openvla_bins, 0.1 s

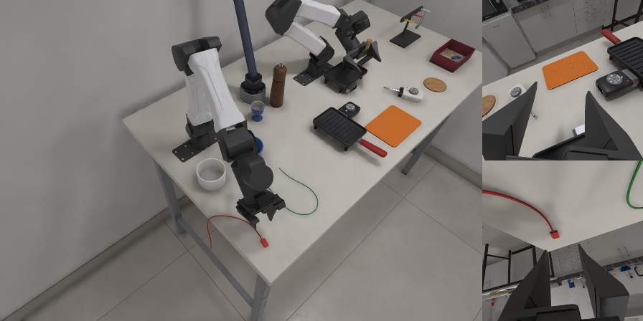R 55 165 860, 36 88 31, 86 -44 25, 46. L 468 -350 1165, 44 87 -21, -87 47 14, 75. Camera 835, 1 -62 -79

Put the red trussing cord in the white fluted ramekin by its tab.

129 136 131 128 129 130 158 128 128 128 128 128 128 255
